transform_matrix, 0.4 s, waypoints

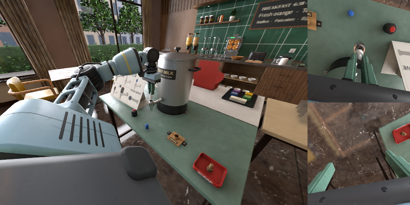R 448 -112 355, 0 0 -100, 0 100 0, 110. L 460 582 207, 0 0 -100, -23 97 0, 11. Camera 183 78 476, 43 74 -51, 86 -50 0
right matrix: -1.000 0.000 0.001 0.448 0.000 1.000 0.000 -0.112 -0.001 0.000 -1.000 0.355; gripper: 0.110
left matrix: -0.973 -0.232 0.004 0.460 -0.232 0.973 0.003 0.582 -0.005 0.002 -1.000 0.207; gripper: 0.011

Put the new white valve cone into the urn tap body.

right matrix: -1.000 0.000 0.001 0.448 0.000 1.000 0.000 -0.113 -0.001 0.000 -1.000 0.355
left matrix: -0.973 -0.232 0.005 0.459 -0.232 0.973 0.007 0.584 -0.007 0.006 -1.000 0.199; gripper: 0.000
